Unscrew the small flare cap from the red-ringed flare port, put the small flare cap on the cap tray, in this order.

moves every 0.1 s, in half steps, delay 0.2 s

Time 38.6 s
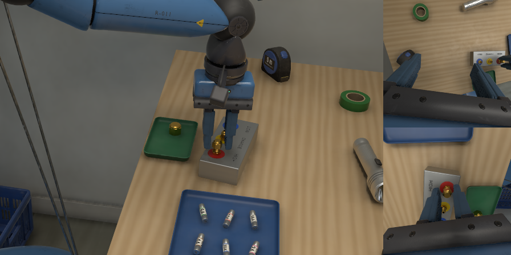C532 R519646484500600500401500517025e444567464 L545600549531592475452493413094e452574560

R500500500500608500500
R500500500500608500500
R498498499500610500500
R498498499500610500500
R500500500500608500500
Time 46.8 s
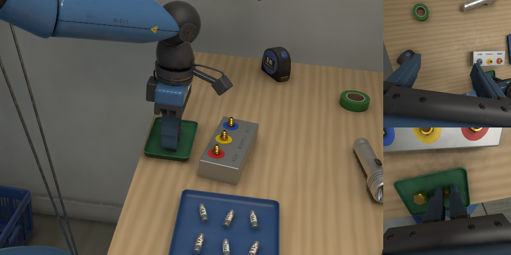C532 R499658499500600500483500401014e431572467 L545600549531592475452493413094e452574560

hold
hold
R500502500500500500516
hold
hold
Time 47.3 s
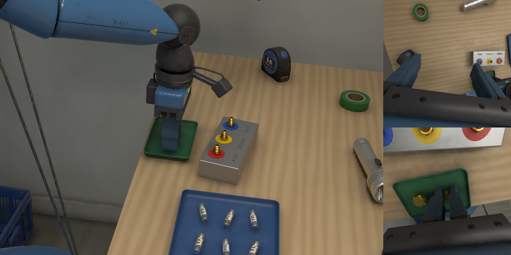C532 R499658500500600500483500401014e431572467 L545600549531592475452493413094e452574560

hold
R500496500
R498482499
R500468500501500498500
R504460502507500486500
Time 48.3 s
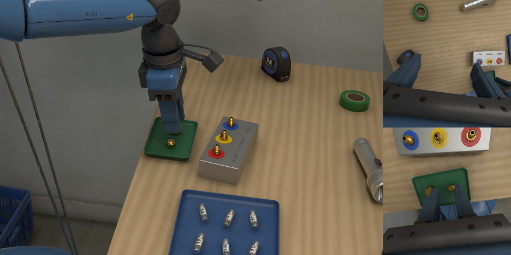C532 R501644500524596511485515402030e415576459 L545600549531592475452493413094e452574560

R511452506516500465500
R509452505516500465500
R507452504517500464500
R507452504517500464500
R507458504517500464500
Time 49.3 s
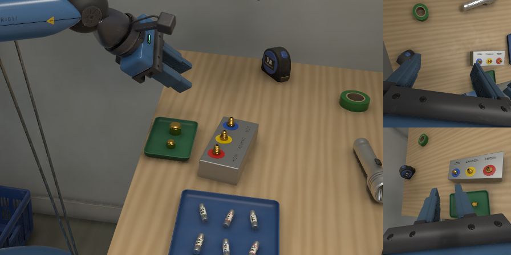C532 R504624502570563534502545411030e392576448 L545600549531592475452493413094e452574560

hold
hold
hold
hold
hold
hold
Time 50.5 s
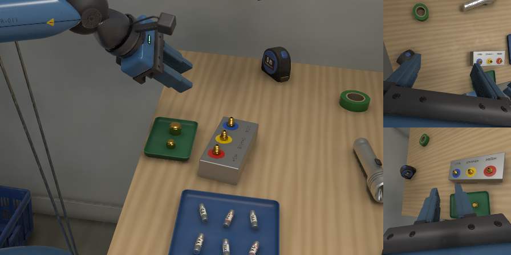C532 R504624502570563534503545411030e392576448 L545600549531592475452493413094e452574560

done
